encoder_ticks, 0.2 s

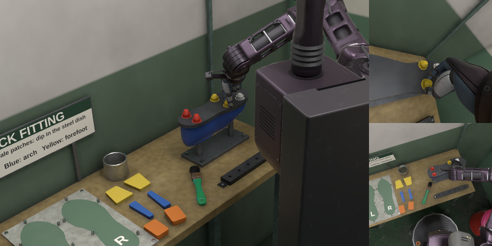R joints 106 21 -121 109 58 -72 114, 518 -35 160, 1 1 -100, 96 -27 0, 8, tips 7 24 103, 14 51 105, 5 38 53, -9 36 47, -18 35 43. Torso joints 700. Base. Camera -838 569 959, 82 -28 -50, -35 -93 -5
3252,2286,675,3290,2706,1226,3347,8,7,24,103,14,51,105,5,38,53,-9,36,47,-18,35,43,700,0,0,2048

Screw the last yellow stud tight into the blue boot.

3252,2284,676,3289,2710,1222,3350,0,22,45,96,17,30,96,5,38,53,-9,36,47,-18,35,43,700,0,0,2048
